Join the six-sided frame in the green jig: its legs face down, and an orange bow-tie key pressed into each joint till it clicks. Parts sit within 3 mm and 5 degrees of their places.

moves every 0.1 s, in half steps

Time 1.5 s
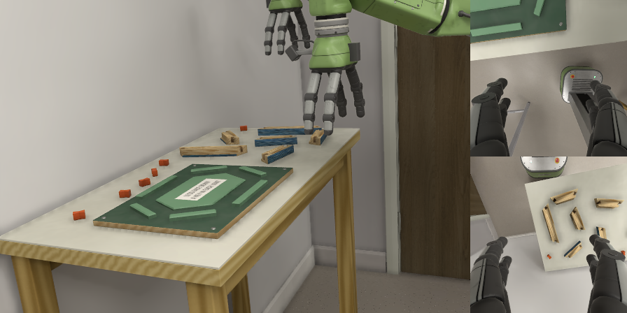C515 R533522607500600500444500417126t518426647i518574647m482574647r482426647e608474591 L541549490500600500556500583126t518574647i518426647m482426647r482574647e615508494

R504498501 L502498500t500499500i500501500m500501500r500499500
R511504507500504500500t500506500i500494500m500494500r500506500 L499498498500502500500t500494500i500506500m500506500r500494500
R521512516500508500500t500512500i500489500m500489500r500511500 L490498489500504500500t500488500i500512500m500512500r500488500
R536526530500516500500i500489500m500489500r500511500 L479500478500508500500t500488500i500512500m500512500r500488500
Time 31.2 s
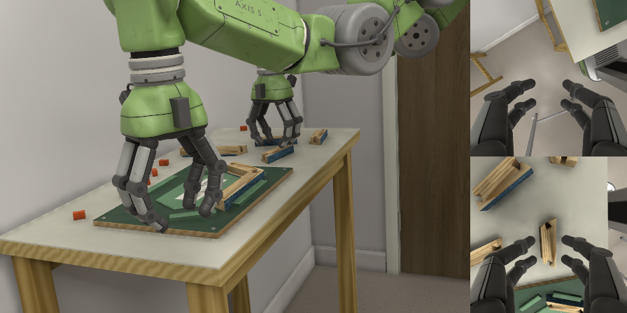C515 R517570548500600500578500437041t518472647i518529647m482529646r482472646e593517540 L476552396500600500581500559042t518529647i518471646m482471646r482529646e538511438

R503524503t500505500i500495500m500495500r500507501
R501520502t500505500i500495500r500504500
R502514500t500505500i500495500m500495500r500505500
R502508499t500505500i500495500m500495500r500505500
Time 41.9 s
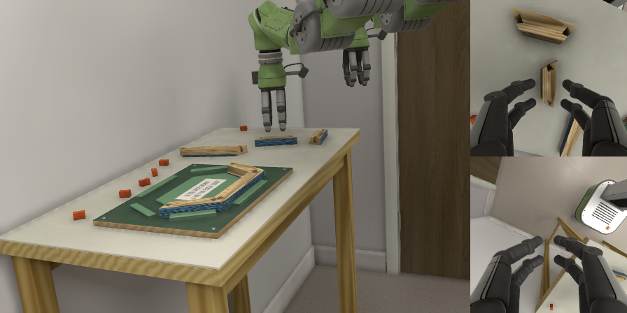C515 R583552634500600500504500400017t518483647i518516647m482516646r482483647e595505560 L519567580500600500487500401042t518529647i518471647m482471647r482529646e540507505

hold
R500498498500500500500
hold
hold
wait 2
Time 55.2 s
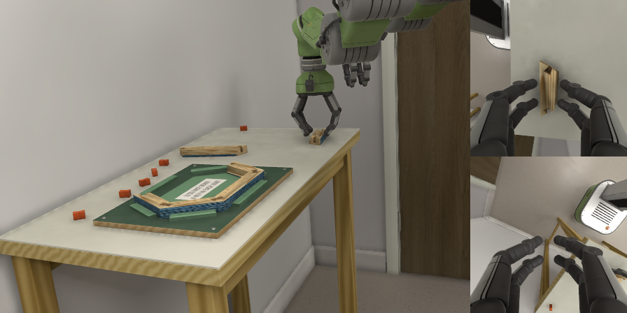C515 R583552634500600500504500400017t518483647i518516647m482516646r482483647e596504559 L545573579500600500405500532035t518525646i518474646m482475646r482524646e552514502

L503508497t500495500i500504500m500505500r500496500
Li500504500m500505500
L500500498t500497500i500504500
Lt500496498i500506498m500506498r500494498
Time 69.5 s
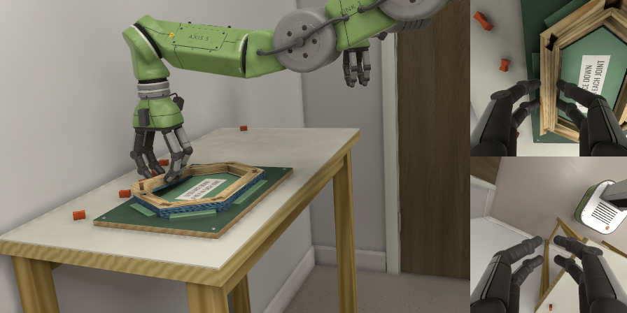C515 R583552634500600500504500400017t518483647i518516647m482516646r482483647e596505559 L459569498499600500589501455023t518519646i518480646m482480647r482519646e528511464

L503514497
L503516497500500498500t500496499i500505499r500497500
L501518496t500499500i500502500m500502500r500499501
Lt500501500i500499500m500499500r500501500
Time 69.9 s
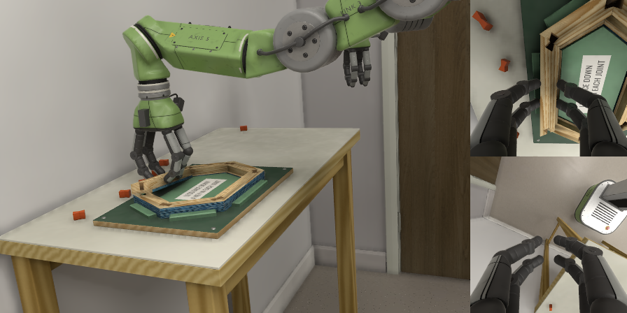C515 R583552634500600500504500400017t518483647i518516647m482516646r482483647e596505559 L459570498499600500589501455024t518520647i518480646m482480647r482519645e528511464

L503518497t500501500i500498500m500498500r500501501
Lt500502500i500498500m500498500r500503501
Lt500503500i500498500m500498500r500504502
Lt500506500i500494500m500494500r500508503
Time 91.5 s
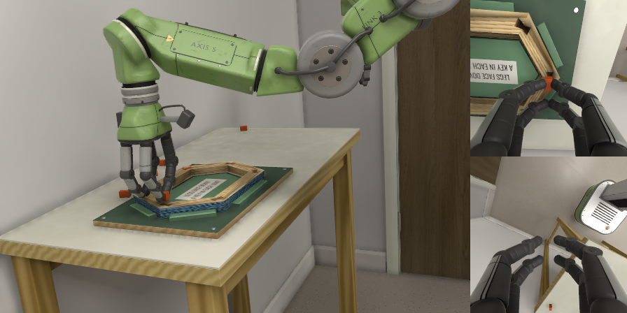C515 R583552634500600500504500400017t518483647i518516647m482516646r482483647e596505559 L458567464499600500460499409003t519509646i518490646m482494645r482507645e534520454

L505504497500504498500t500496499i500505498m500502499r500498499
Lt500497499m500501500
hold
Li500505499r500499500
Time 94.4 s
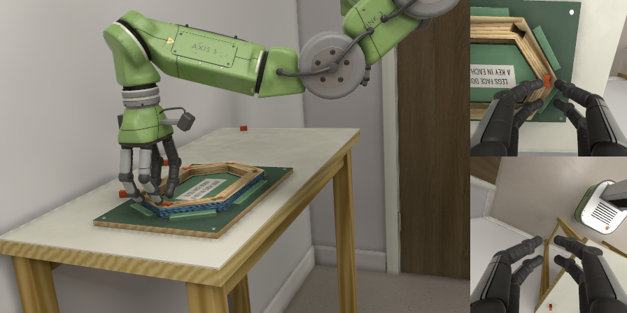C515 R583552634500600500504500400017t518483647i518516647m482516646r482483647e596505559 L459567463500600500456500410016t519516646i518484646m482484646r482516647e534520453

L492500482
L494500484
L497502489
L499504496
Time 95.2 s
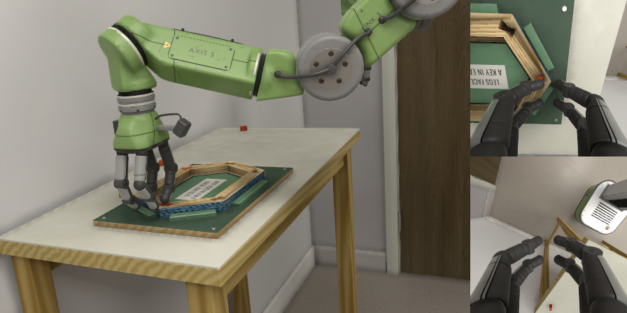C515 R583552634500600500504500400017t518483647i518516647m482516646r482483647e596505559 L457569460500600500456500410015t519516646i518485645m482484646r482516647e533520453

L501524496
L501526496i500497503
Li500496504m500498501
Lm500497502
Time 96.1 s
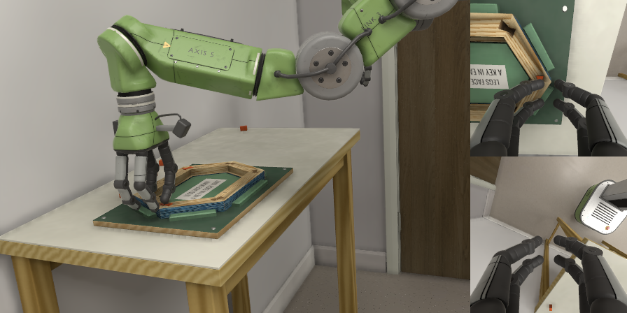C515 R584553634500600500504500400017t518483647i518516647m482516646r482483647e596505559 L457569460500600501457501410015t519516646i518485646m482485647r482516647e532520453

L499486504
L494474515500498502500i500493504m500498500
L480472538500492502500i500497501m500502499
L465478563500484500500i500503497
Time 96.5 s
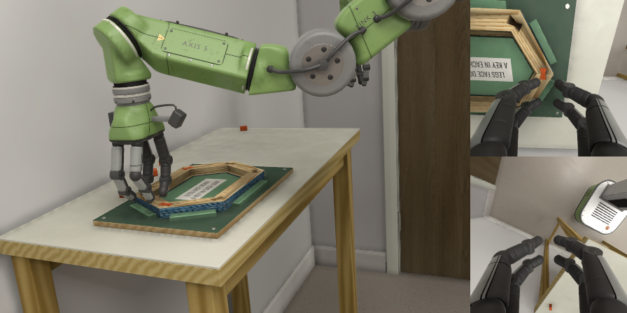C515 R583552634500600500504500400017t518483647i518516647m482516646r482483647e595505559 L456566462500600500458500409021t519516646i518479651m482481648r482516647e530518454

L451488585500480500500i500505496
L445496595500478500500
L442502599501478502500
L444506597501478502500
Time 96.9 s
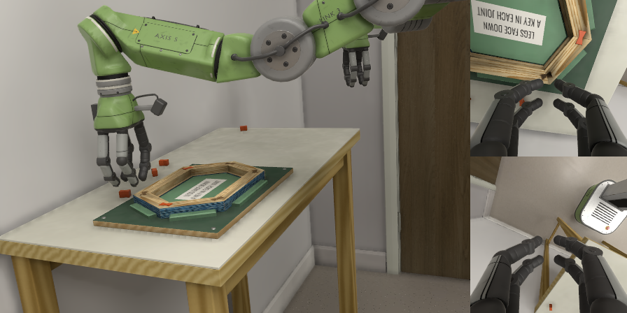C515 R583552634500600500504500400017t518483647i518516647m482516646r482483647e596505559 L444564483501600499473500404017t519516646i518484647m482483647r482516647e517512462

L451510586501480502500
L459510572501482502500
L471508550501486502500
L485504527
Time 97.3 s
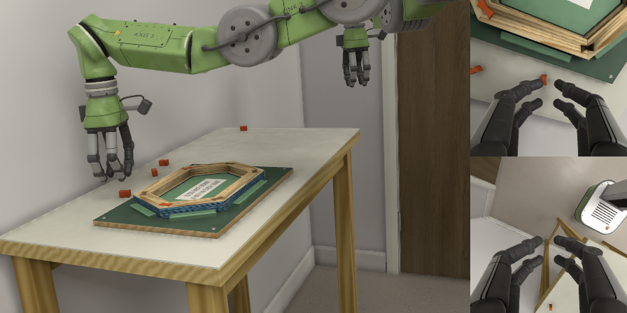C515 R583552634500600500504500400017t518483647i518516647m482516646r482483647e596505559 L434567499500600499486499401017t519516646i518484647m482483647r482516647e506506470

L493502511502498500500
hold
hold
hold
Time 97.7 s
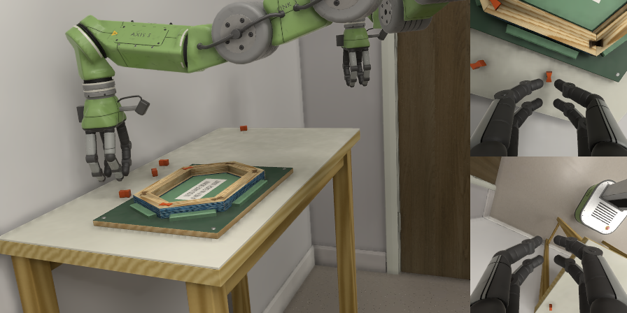C515 R583552634500600500504500400017t518483647i518516647m482516646r482483647e596505559 L433567501500600500487500401017t519516646i518484647m482483647r482516647e505506471

hold
hold
L502506499
L502516499
L500524498
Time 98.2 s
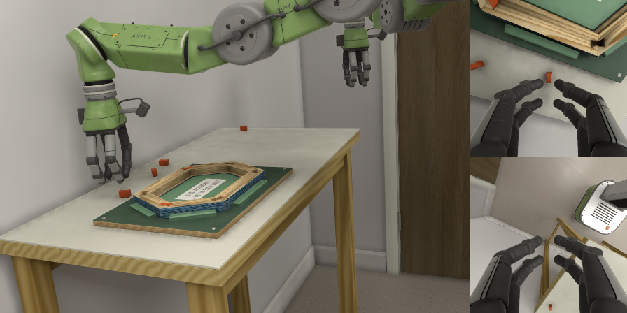C515 R583552634500600500504500400017t518483647i518516647m482516646r482483647e596505559 L433569501500600500487500401017t519516646i518484647m482483647r482516647e505506471

L501528496
L501528496
L502524499t500498500i500503500m500504499r500497500
L500516498t500496500i500505500m500506499r500495500e500510502
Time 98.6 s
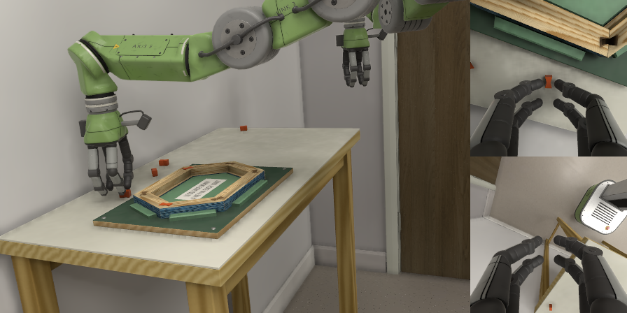C515 R583552634500600500504500400017t518483647i518516647m482516646r482483647e596505559 L433574500500600500487500401016t519516646i518484647m482483647r482516647e505508471

L502510499t500496500i500505500r500495500e500510500
L502504499t500496500i500505500m500505500r500496500
Lt500497499i500505498m500505498r500495498
Lt500491496i500514494m500513494r500486494
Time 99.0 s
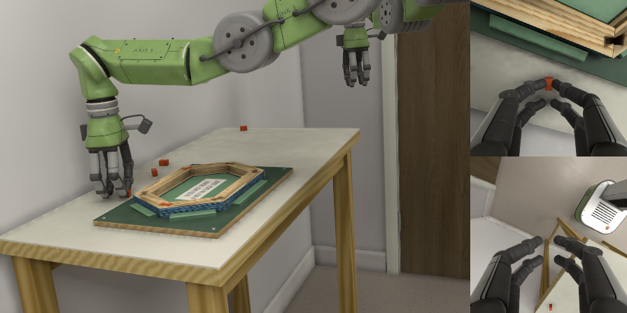C515 R583552634500600500504500400017t518483647i518516647m482516646r482483647e596505559 L433576500500600500487500401007t519511646i518489647m482489646r482511647e505509471

Lt500489495i500516492m500515493r500484492
L500496498t500492497i500512495m500509496r500490496
L500484498t500492497m500508497
L502468499r500491496
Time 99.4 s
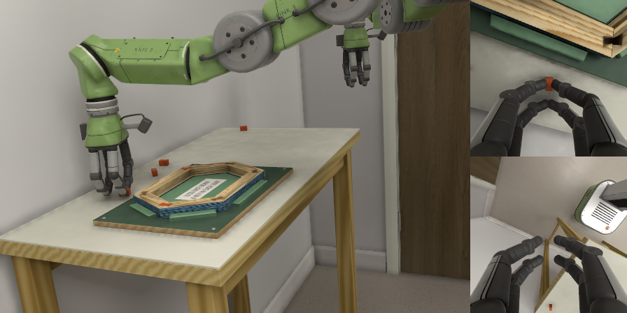C515 R583552634500600500504500400017t518483647i518516647m482516646r482483647e596505559 L433575500500600500487500401003t519510646i518491646m482494644r482506644e505509471

L508458500500502500500
L517454504500504500500r500492496
L542462513500508500500r500491496
L571476522500512500500i500513495m500510496
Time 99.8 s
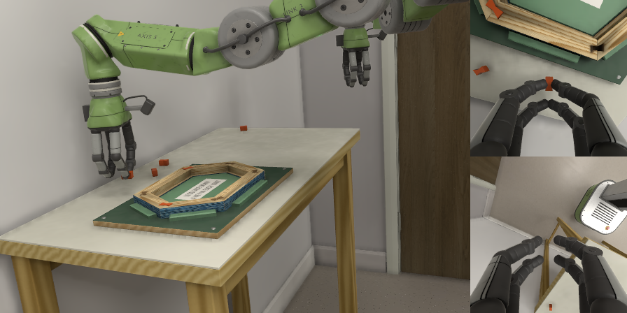C515 R583552634500600500504500400017t518483647i518516647m482516646r482483647e596505559 L436567501500600500485500401003t519510646i518491646m482494644r482505644e508508471

L593488530500514500500t500491496i500513494r500490495
L605496535500518500500
L610500537499520498500
L610502537499518498500t500492497i500511495m500508496r500491496
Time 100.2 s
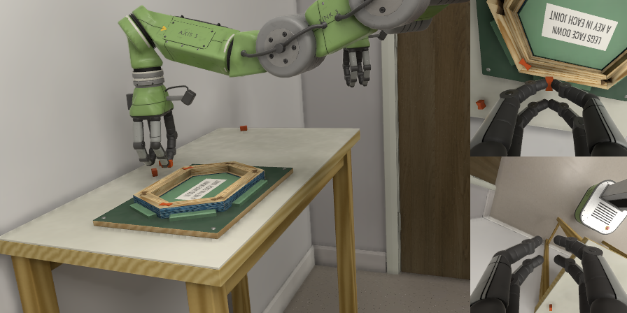C515 R583552634500600500504500400017t518483647i518516647m482516646r482483647e596505559 L458565509499600500472500404003t519510646i518491646m482494644r482506644e524513470

L610504537500518498500
Re500498500 L606508536500518498500e561520487
L591510530500516498500t500493497i500510496m500507497r500492497
L575510523500514498500r500493497
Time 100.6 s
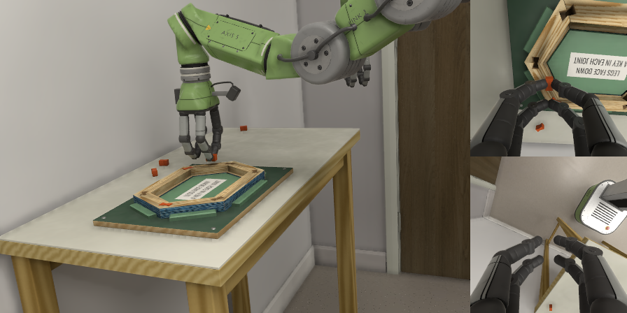C515 R583553634500600500504500400017t518483647i518516647m482516646r482483647e596505559 L479566517499600500460499408003t519510646i518491646m482494644r482506645e537517467

L548510514i500509496m500506497
L525510506500504498500t500494497m500506498r500494497
L510506501i500508497m500505498
hold
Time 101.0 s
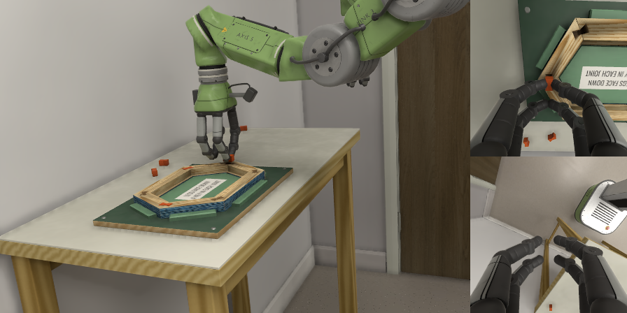C515 R583552634500600500504500400017t518483647i518516647m482516646r482483647e596505559 L486568519499600500456500410003t519510646i518491646m482494645r482506645e541517466

L500500498500500498500
Li500510496m500507497r500493497
hold
hold
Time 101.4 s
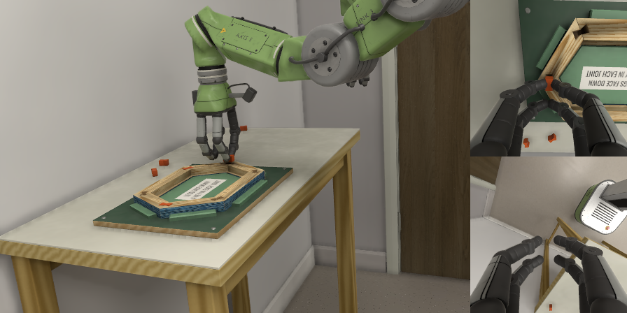C515 R583552634500600500504500400017t518483647i518516647m482516646r482483647e596505559 L486568519500600500456500410003t519510646i518491646m482494645r482506645e540517466

hold
hold
L501500496
hold
hold
L501498496
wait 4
L502500499
L502500499500502500500
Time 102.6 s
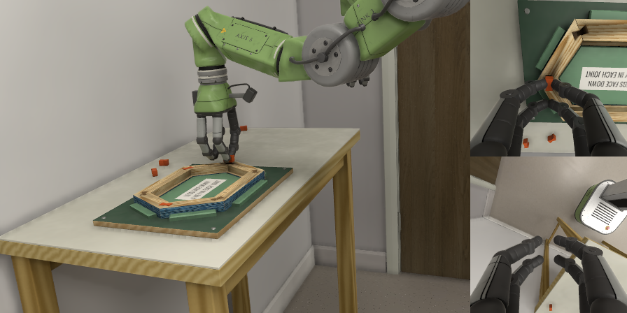C515 R583552634500600500504500400017t518483647i518516647m482516646r482483647e596505559 L486568519500600500456500410003t519510646i518491646m482494645r482506645e540517466

L502502499
L502502499
L502504499
L501504496t500495498i500507497m500505498r500495498
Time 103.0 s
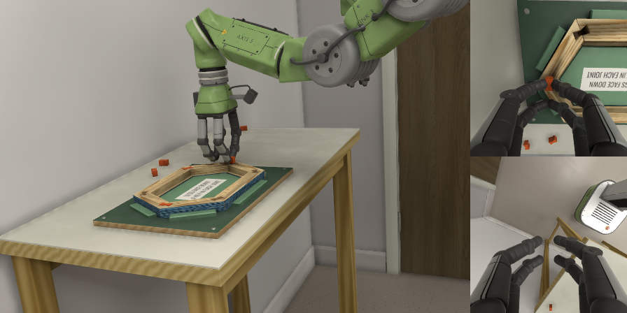C515 R583552634500600500504500400017t518483647i518516647m482516646r482483647e596505559 L486569519500600500455500410003t519510646i518491646m482494645r482506645e541518466

L501504496t500498499i500503499m500502499r500498499
Lt500501500i500499500m500499500r500501500
Lt500501500i500499500r500501500
Lt500502500i500498500m500498500r500502500
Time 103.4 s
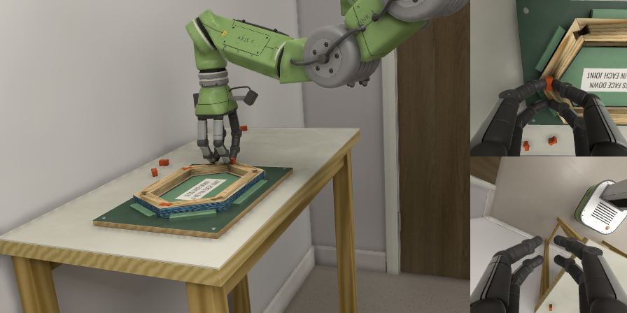C515 R583552634500600500504500400017t518483647i518516647m482516646r482483647e596505559 L486569519500600500455500410006t519511646i518489646m482492645r482507645e541518465

Lt500503500i500498500m500497500r500502500
Lt500504500i500496500m500496500r500504500
Li500496500m500495501r500506501
Li500496500m500495501r500506501
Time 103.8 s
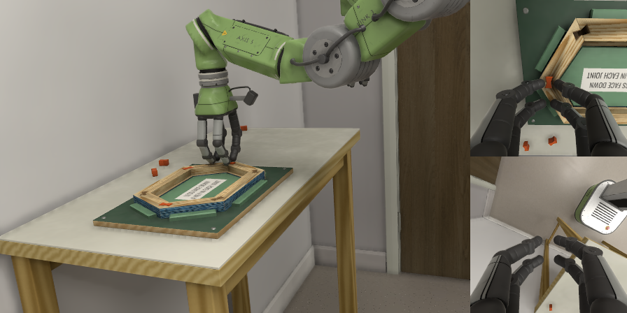C515 R583552634500600500504500400017t518483647i518516647m482516646r482483647e596505559 L486569519500600500455500410014t519515646i518486646m482488645r482512645e541518465

Lm500496501r500505501
Lm500497501
Lt500501501m500498501
Lr500502500
L500496498m500499500
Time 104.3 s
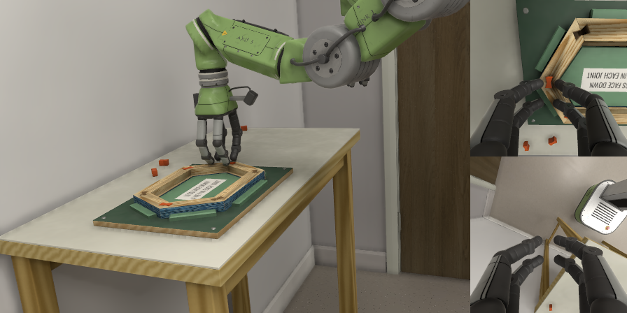C515 R583552634500600500504500400017t518483647i518516647m482516646r482483647e596505559 L486569519500600500455500410017t519517647i518484646m482485646r482516646e541518465

L500492498m500499500
L500492498
L500492498
hold
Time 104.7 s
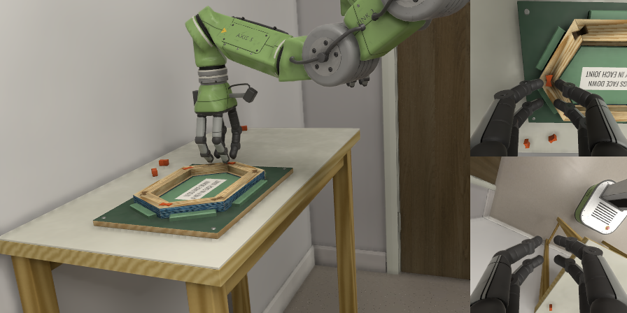C515 R583552634500600500504500400017t518483647i518516647m482516646r482483647e596505559 L486568519500600500455500411017t519517647i518484646m482484646r482517646e541517466

hold
hold
L507500506e501490502
L511498513e501488504
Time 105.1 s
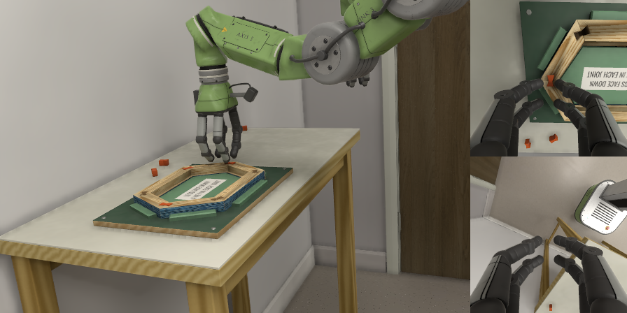C515 R583552634500600500504500400017t518483647i518516647m482516646r482483647e596505559 L487567520500600500455500410017t519517647i518484646m482484646r482517646e541517466

L511498515e500494506
L509500513
L504502507
L502504500
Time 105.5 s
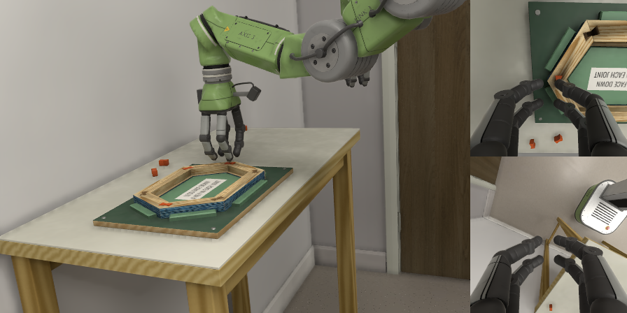C515 R583552634500600500504500400017t518483647i518516647m482516646r482483647e596504559 L488568523500600500456500410017t519517647i518484646m482484646r482517646e540516467

L500508498
L501512496
L500516498
L502520499
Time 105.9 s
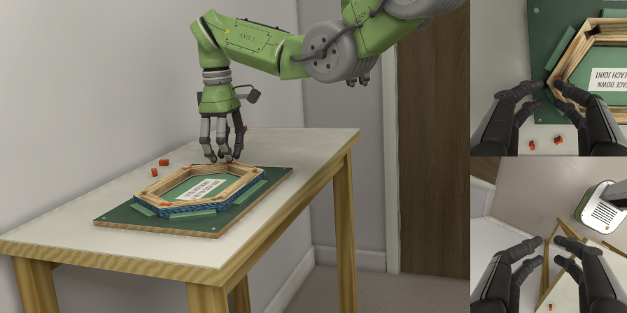C515 R583552634500600500504500400017t518483647i518516647m482516646r482483647e596504559 L488569522500600500455500411016t519515646i518484646m482484646r482517646e540516467

L502524499
L502524499
L504524499
L504524499t499503502r500500501
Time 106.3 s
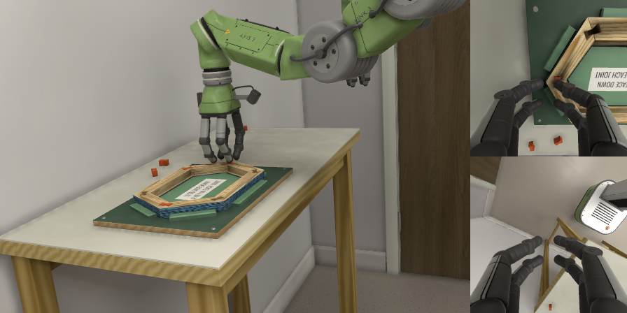C515 R583552633500600500504500400017t518483647i518516647m482516646r482483647e596504559 L488569522499600499455499411015t519515645i518484646m482484646r482516646e540516468

hold
Lt499504503
L504522499
L504512499
L502500499t499504503r500500501
L498486501
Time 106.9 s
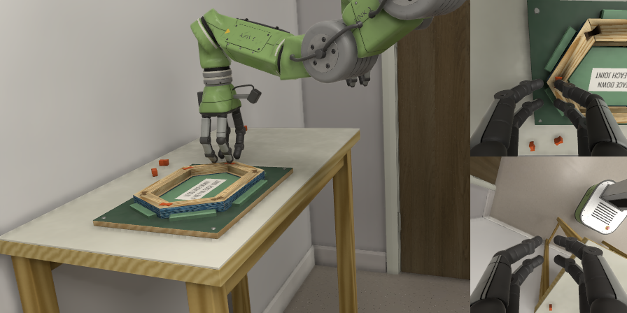C515 R583552634500600500504500400017t518483647i518516647m482516646r482483647e596504559 L488569523500600499455499411017t518516647i518484646m482484646r482517647e540516468

L488474507502498500500
L468470527502494500500t500500499r500500499
L449478545502492500500t500498498
L429488560502490500500
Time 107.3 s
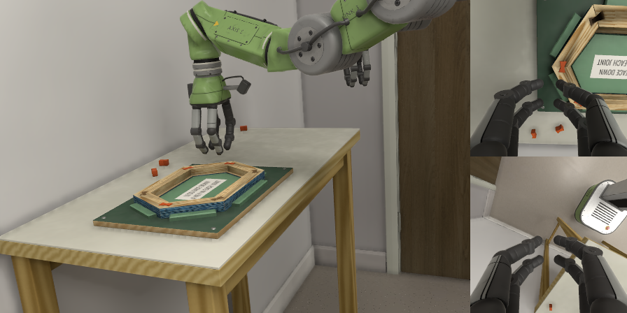C515 R583552634500600500504500400017t518483647i518516647m482516646r482483647e596504559 L482564528500600500458500409018t518518647i518484646m482484646r482516647e534512473

L418498570502488500500
L413504573501486502500t501499500
L416508571501488502500
L428508562501490502500
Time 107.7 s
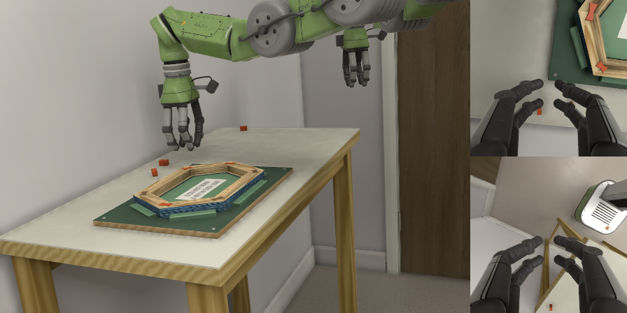C515 R583553634500600500504500400017t518483647i518516647m482516646r482483647e596504559 L464565544501600499467500406017t519516646i518484646m482484646r482517646e518504489

L442508549501492502500
L463506530501494502500
L482502514
L493500502
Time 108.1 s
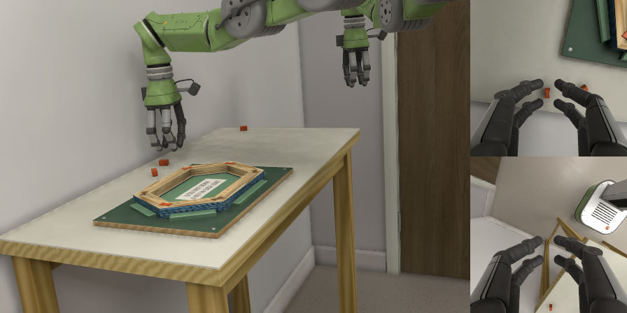C515 R583552634500600500504500400017t518483647i518516647m482516646r482483647e596504559 L455567551501600499471499404016t519516647i518484646m482484646r482517646e509497497

L498500500
hold
hold
hold
L502506499
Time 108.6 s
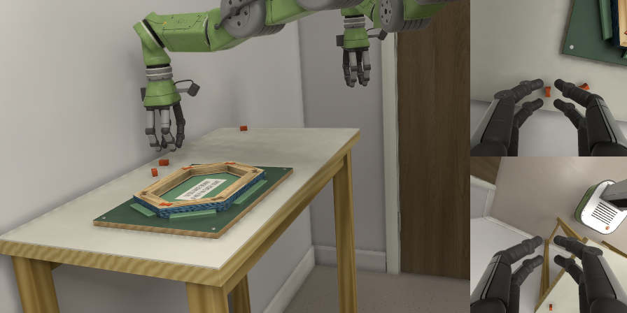C515 R583552634500600500504500400017t518483647i518516647m482516646r482483647e596504559 L455567552500600500471500404016t519516647i518484646m482484646r482517646e509497497

L502516499
L502524499
L500526498502498500500
L500528498
